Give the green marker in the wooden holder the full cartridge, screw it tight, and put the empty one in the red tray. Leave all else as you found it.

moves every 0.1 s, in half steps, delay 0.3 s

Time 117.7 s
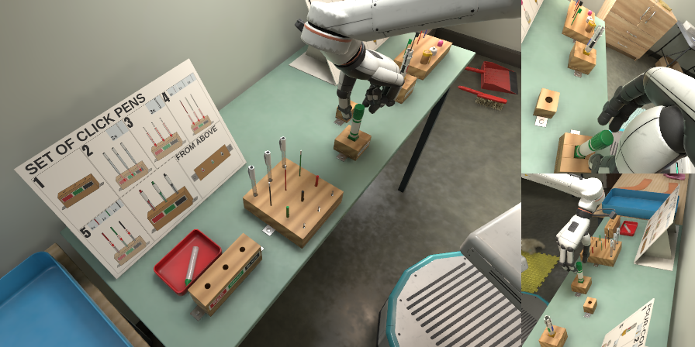C551 R552648418500600500588500548046t521533676i534600678m509600678r486557592l469556581e624553358

R504488499500492500500
R506486500500490500500l500499502
R506482500500486500500
R504474499501478501500
R506466497501474501500
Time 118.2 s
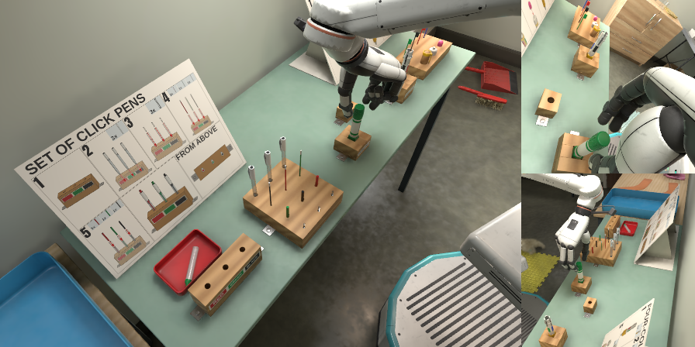C551 R552645418500600500584500555046t521533676i534600678m509600678r486557593l469556584e626552357

R509460494500470500500
R516460490500470500500
R531468481501476501500
R547472468501480501500
R564476454500482500500
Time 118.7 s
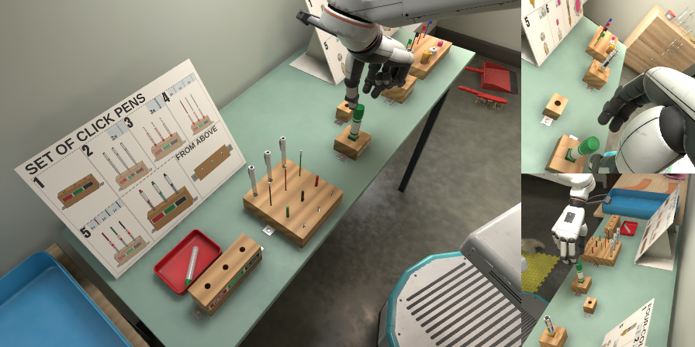C551 R553637417500600500570500572046t521533676i534600678m509600678r486557593l469555585e633549354

R573476449500484500500
R570480451500486500500
R557484461500490497500
R540490472500494497500
R524494485499496499500
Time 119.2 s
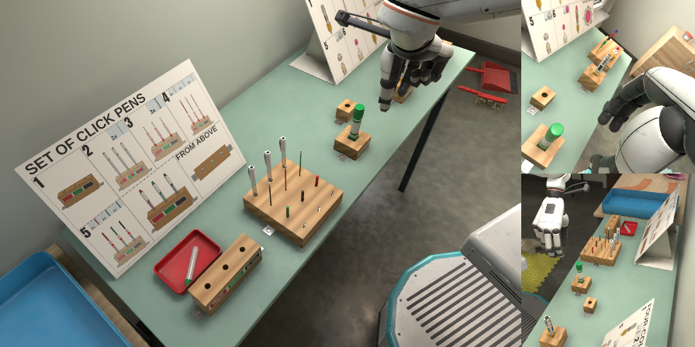C551 R567630407499600501555500584046t521533676i534600678m509600678r486557593l469555585e654543345

R513496493
hold
hold
hold
hold
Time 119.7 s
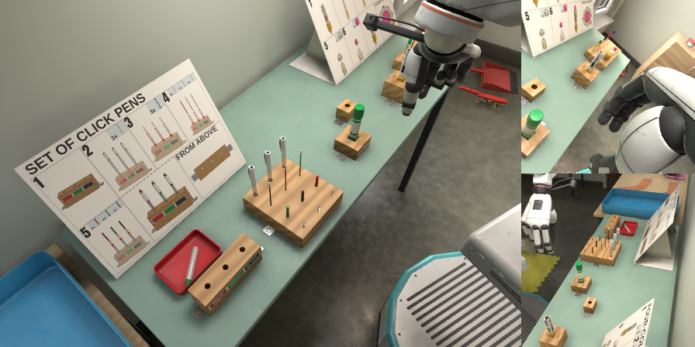C551 R575628402499600501551500586046t521533676i534600678m509600678r486557593l469555585e667543341

hold
hold
hold
hold
hold
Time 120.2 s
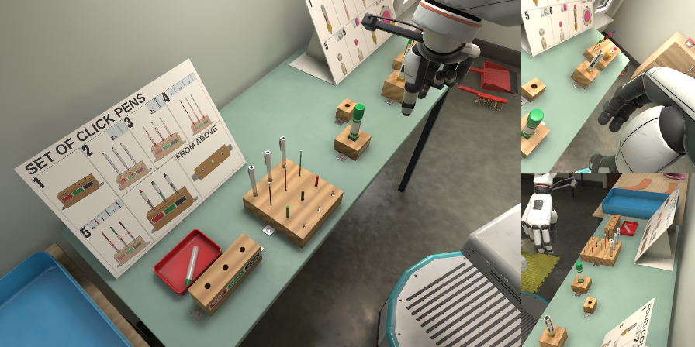C551 R574628402500600500551500586046t521533676i534600678m509600678r486557593l469555585e666543341

hold
hold
hold
hold
hold
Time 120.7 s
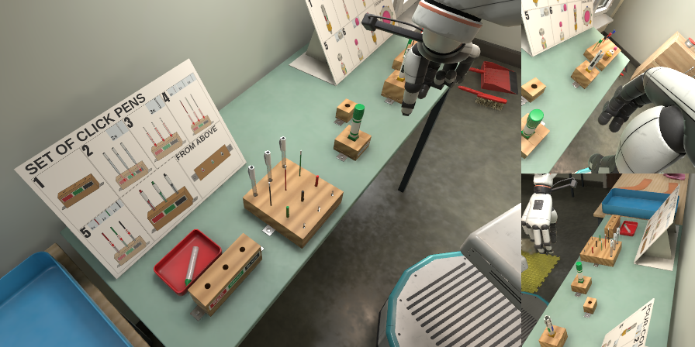C551 R574628402500600500551500586046t521533676i534600678m509600678r486557593l469555585e666543341

done
